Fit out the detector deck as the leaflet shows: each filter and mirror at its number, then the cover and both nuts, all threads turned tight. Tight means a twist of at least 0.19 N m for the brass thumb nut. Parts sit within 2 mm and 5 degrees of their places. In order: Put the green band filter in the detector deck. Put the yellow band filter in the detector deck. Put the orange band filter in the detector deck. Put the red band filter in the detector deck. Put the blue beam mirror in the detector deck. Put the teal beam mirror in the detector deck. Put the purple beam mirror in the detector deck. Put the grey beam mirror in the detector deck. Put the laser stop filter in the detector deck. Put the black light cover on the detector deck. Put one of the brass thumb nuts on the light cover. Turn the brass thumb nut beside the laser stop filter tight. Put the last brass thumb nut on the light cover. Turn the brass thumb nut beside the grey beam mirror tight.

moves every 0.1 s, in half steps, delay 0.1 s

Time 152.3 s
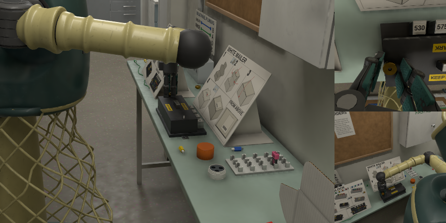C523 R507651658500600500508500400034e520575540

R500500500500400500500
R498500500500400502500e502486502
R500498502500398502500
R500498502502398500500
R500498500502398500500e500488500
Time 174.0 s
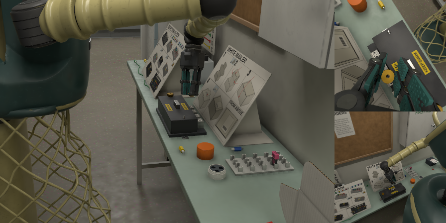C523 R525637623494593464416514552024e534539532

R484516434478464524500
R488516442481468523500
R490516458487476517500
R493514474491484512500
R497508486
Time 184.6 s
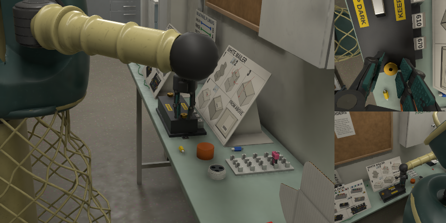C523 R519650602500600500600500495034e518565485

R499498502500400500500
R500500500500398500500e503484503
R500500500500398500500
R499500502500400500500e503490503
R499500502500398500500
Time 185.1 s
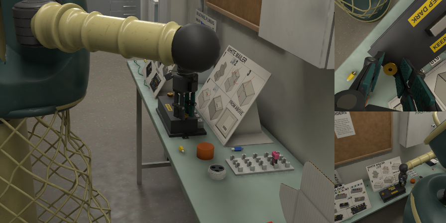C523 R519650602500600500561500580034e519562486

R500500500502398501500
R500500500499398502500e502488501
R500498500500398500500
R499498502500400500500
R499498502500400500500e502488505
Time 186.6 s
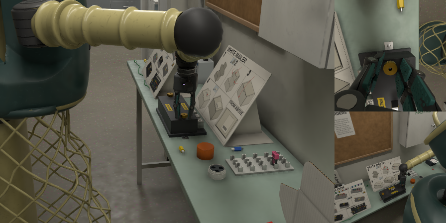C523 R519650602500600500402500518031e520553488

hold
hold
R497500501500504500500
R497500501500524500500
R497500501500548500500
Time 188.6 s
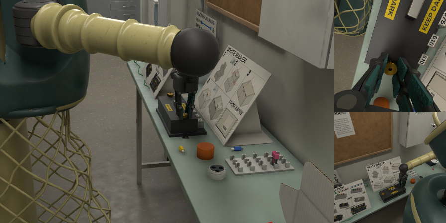C523 R520650602500600500598500519021e519564485

R497500501500604500500
R497500501500602500500e497518497
R499500502500602500500
R499500502500604500500e497522501
R499500502497604501500
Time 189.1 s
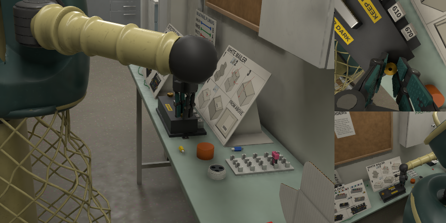C523 R520650602500600500563500422021e518569484

R497500501500602500500e496520499
R497500501500602500500
R497500501500602500500e496520499
R497500501500600500500
R499500502500602500500e496520499
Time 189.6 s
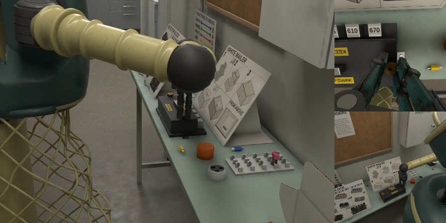C523 R520650602500600500471500404021e517574483

R499500504498598499500
R497500501498582499500
R497500501500562500500e496516499
R497500501499534502500
hold
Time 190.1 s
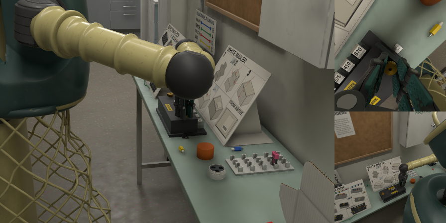C523 R520650602500600500418500443021e516578483

hold
R497500503500500500513
hold
R499500502
hold
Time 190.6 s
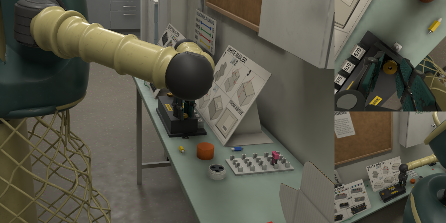C523 R519650602500600500417500444034e516578483

R500500500499496502500
R500498500500476500500
R500498500500452500500
R500500500500426500500
R499500502500408500500e503490503
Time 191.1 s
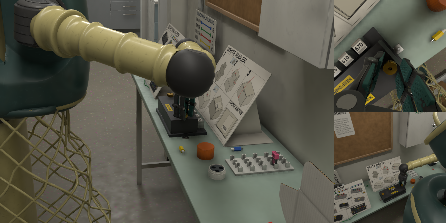C523 R519650602500600500435500424034e516576483

R500500500500400500500
R500500500500398500500
R500498500502398501500e502480501
R499498502502400501500e501488503
R500498500500398500500
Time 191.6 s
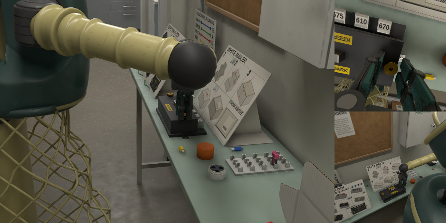C523 R519650602500600500534500406034e517571484

R500500500500398500500e503484503
R499500502500400500500
R500498500500398500500e502488505
R500498500500398500500
R500500500499398502500
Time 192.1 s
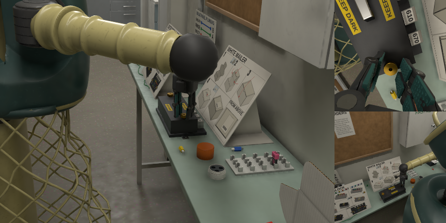C523 R519650602500600500594500467034e518567485

R499500502499398502500e504486506
R499500502502400501500
R500500500502400501500e500488500
R500498500500398500500
R499500502500398500500e503486503
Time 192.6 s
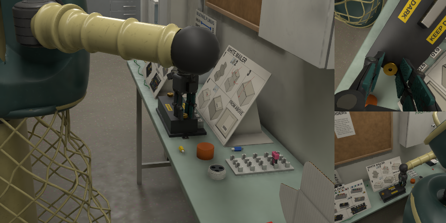C523 R519650602500600500575500567034e519562486

R499500502500398500500
R500500500500400500500e502486505
R500498500500398500500
R498500499500398500500e501488503
R499498502500400500500
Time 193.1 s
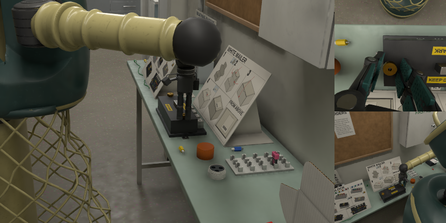C523 R519650602500600500487500599034e520558487

R500498500500400500500e501486503
R500500500499398502500
R500500500499398502500e502488505
R499498502502402501500
R499500502502418501500
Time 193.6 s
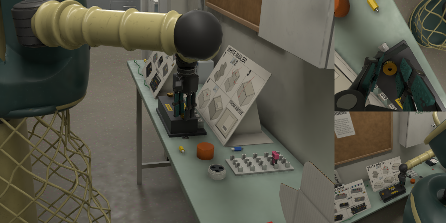C523 R519650602500600500411500545034e520554488

R500500500500440500500e501492503
R500500500500466500500
hold
hold
R499498502500502500466
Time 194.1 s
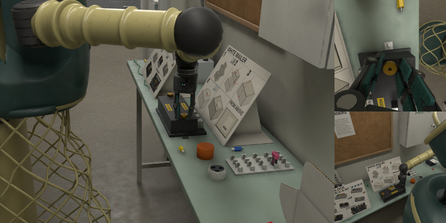C523 R519650602500600500402500518034e520553488

hold
hold
hold
R497500501500504500500
R497500501500522500500
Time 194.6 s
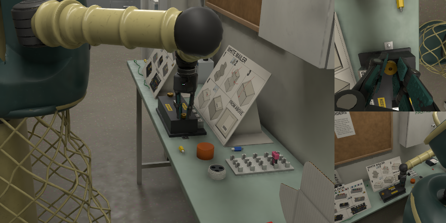C523 R520650602500600500402500520021e520553488

R497500501500548500500e499510497
R497500501500574500500
R497500501500594500500e498516495
R497500501498602499500
R497500501498602499500e500514496
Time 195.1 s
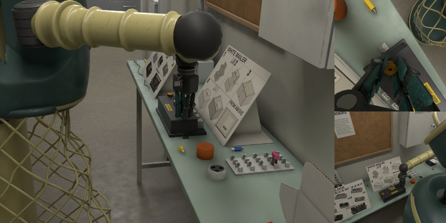C523 R520650602500600500439500579021e520556488

R497500501500602500500
R497500501500604500500e498518495
R497500501500604500500
R497500501500602500500e498516495
R497500501500602500500
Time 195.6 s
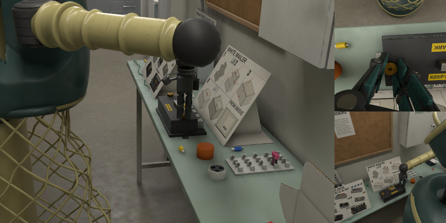C523 R520650602500600500522500598021e519559487

R497500501500602500500e499520497
R497500501500602500500
R497500501500604500500e497520497
R497502501500604500500
R497502501500604500500
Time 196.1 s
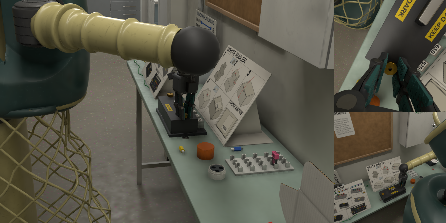C523 R520650602500600500593500537021e519563485

R499500502500602500500e497520497
R499500502500602500500
R497500501500602500500
R497502501500602500500e497518501
R499502502500604500500
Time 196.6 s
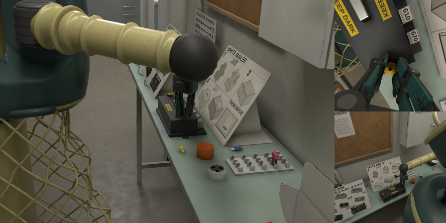C523 R520650602500600500577500436021e518568484

R499502502500602500500e497522501
R499502502500602500500
R497500501500602500500e496520499
R497502501500602500500
R497502501500602500500e496520499
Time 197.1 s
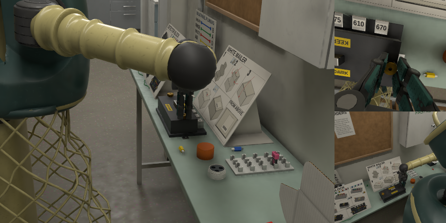C523 R520650602500600500500500400021e517572483

R499500502498602499500
R499500502499600502500e496522499
R499500502499582502500
R497500501500560500500
R497500501498534499500
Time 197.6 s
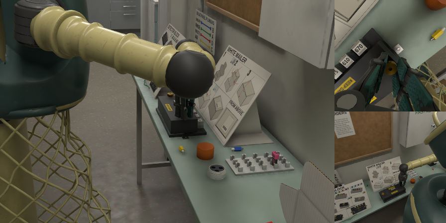C523 R520650602500600500420500439021e516577482

hold
hold
R497500501500500500513
hold
R499500502
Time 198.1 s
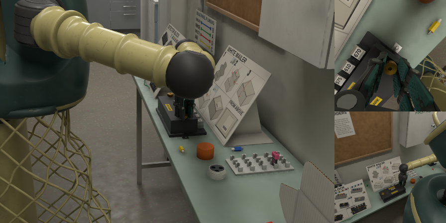C523 R519650602500600500417500444032e516577483

hold
R500500500500496500500
R500500500500476500500
R499500502500450500500e501498498
R499500502500426500500
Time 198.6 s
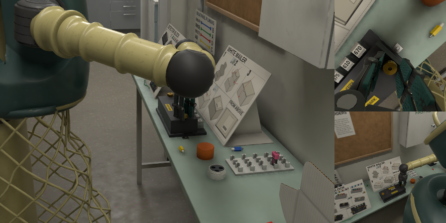C523 R519650602500600500430500429034e516577483

R500500500499408502500
R500498500500400500500e503484503
R500498500502398501500
R500500500502398501500e501486503
R500500500500400500500
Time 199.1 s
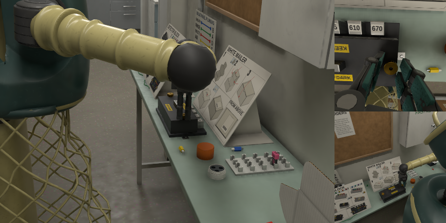C523 R519650602500600500516500401034e517572483

R499500502500400500500e504484501
R499498502500398500500
R498500499500398500500e503482503
R500498500500398500500
R500500500499398502500e503486503
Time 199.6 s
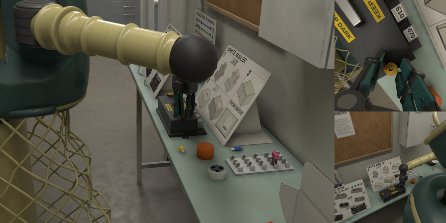C523 R519651602500600500590500457034e518567485

R499500502502398501500
R499500502502400501500e501490503
R500498500500398500500
R500500500500398500500e504484506
R501498503500400500500
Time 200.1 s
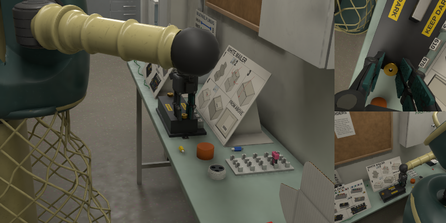C523 R519651602500600500590500543034e519564485

R499500502500400500500e503486503
R500500500500398500500
R500500500500398500500e502488505
R500500500500398500500
R500498500500398500500e501486503
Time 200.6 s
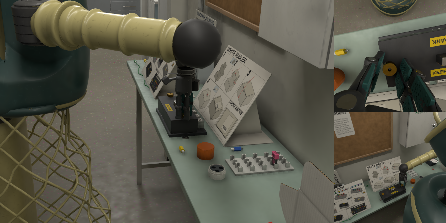C523 R519651602500600500506500600034e520559487

R500498500500398500500
R498500499499400502500e501490503
R500498500499400502500
R499500502500400500500
R499498502502402501500e502486507
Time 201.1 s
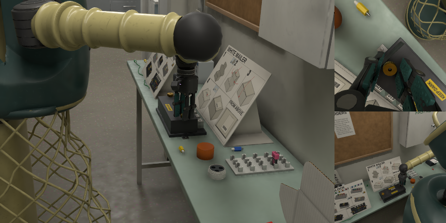C523 R519651602500600500421500561034e520554488

R499500502500418500500
R500500500500440500500
R500500500500466500500e500500500
hold
hold
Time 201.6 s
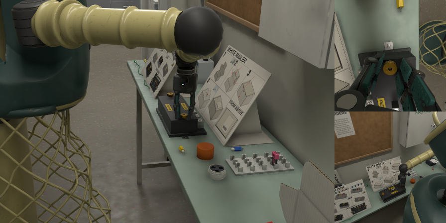C523 R519651602500600500402500518034e520553489

R500500500500500500466
hold
hold
hold
R497498501500504500500
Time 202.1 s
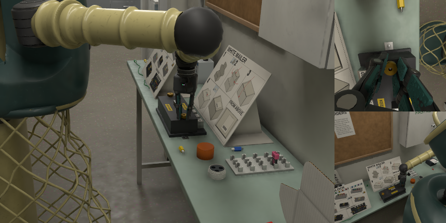C523 R520651602500600500402500518021e520553489

R497498501500524500500
R497498501500548500500
R497498501500574500500e498514495
R497498501500594500500
R497498501500600500500e498514495
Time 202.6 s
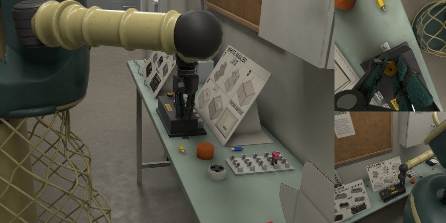C523 R520651602500600500425500566021e520555488

R497498501498602499500
R497498501498604499500e500516500
R497498501500604500500
R497498501500604500500e497516492
R497498501500602500500
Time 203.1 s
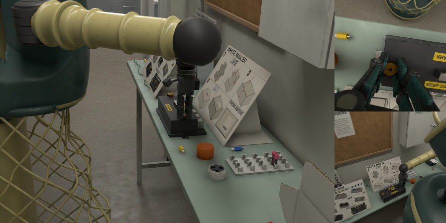C523 R520651602500600500512500599021e519559487

R497498501500602500500
R497498501500602500500e498518495
R497498501498602499500
R497498501498602499500e499518497
R499498502500602500500
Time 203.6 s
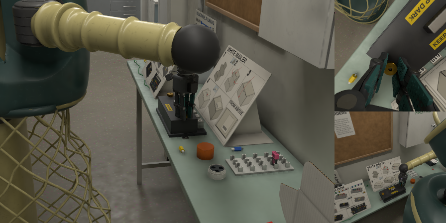C523 R520651602500600500584500554021e519562486

R497498501500602500500
R497498501500602500500e497518497
R497498501500602500500
R497498501500600500500e497516497
R497498501500602500500
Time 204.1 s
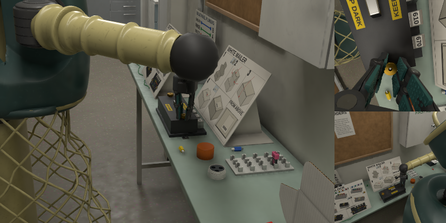C523 R520651602500600500592500461021e518567485

R497500501500602500500e496520499
R497500501500602500500
R497498501500602500500e496520499
R497498501498602499500
R497498501498602499500e498518499
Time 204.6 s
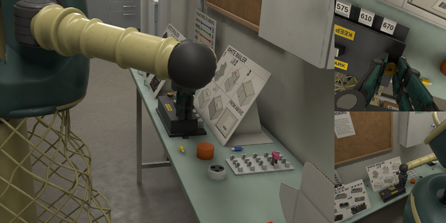C523 R520651602500600500509500400021e517572483

R497500501500600500500
R497500501500602500500e496518499
R497498501500598500500
R497498501500582500500e496518499
R497500501499562502500
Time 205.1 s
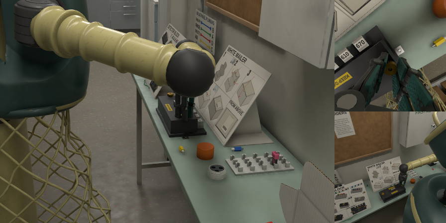C523 R520651602500600500427500432021e516577483

R497498501499534502500
hold
hold
R497498501500500500513
hold
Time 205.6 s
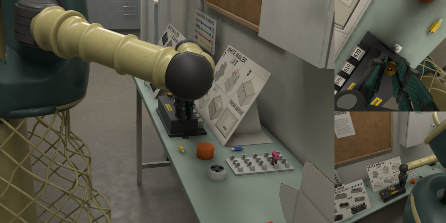C523 R520651602500600500417500444021e516578482

R499500502
hold
R500500500499494502500
R500498500499476502500
R499498502500452500500
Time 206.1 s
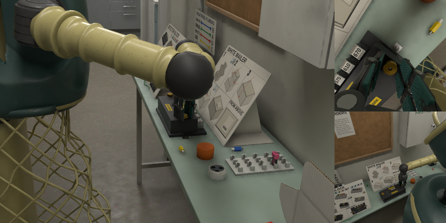C523 R519651602500600500420500440034e516578483

R499500502501426498500e503488503
R500500500500408500500
R500500500500400500500e503486503
R500498500500398500500
R498500499500398500500e502488501
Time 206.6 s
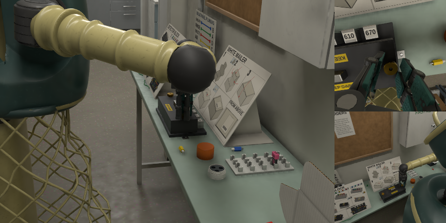C523 R519651602500600500496500400034e517573484

R500500500502400501500
R500498500502400501500
R500498500500398500500e503484503
R499500502500398500500
R501500503500400500500
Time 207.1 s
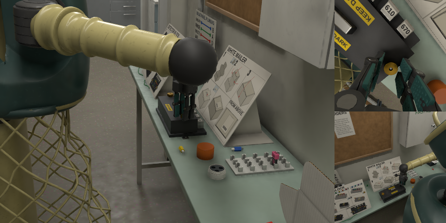C523 R519651602500600500580500441034e518569484

R500498500500400500500e503482503
R498500499500398500500
R499498502500398500500e503486503
R499498502499400502500
R500500500499398502500e505486504
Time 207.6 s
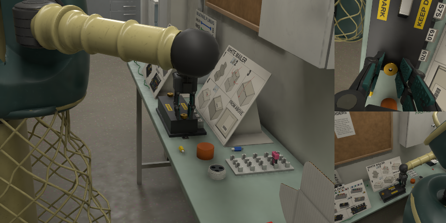C523 R519651602500600500597500524034e519565485

R502500501502398501500
R499500502502398501500e501490503
R497500501500398500500
R500500500500400500500
R500498500500400500500e502484505
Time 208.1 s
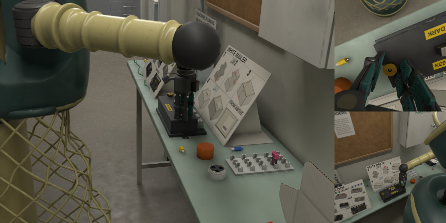C523 R519651602500600500526500597034e520559487

R500498500500400500500
R500500500500402500500e502488505
R500500500500418500500
R499498502500438500500
R499498502500466500500
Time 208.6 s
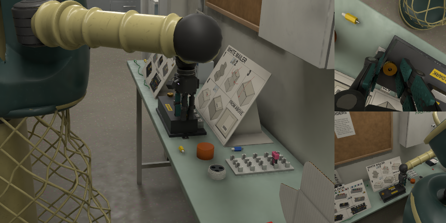C523 R520651602500600500447500585034e520556488

hold
hold
R500500500500500500466
hold
hold
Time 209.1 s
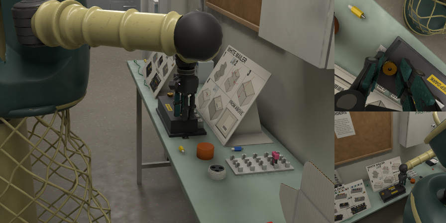C523 R519651602500600500443500582029e520555488

hold
R497500501500504500500
R497500501500526500500e498514495
R497500501500550500500
R497500501500576500500
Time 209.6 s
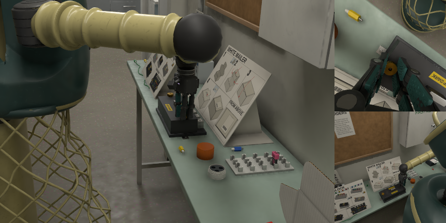C523 R520651602500600500460500592021e520557487

R499500502500594500500e499512497
R499500502500602500500
R497500501500604500500e497518492
R497500501500604500500
R497500501500602500500e498516495
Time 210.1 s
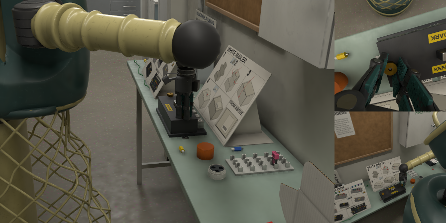C523 R520651602500600500542500591021e519560486

R497500501498602499500
R499500502498602499500e499518497
R499500502500604500500
R497500501500604500500e497520497
R497500501500604500500
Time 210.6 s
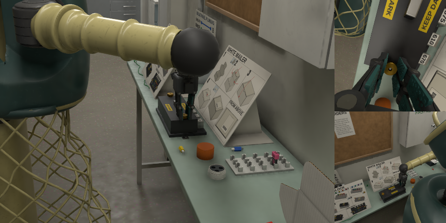C523 R520651602500600500599500515021e519564485

R497500501500602500500e497516497
R497500501500602500500
R497500501500602500500e496522499
R497500501500602500500
R497500501500604500500e496520499
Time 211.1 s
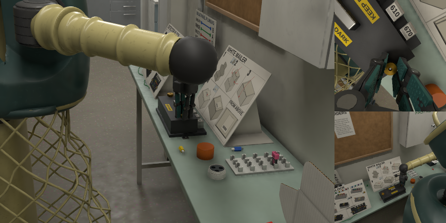C523 R520651602500600500560500420021e518570484

R497500501498604499500
R497500501498602499500e498518499
R497500501500598500500
R497500501500584500500
R497500501500564500500e498512499
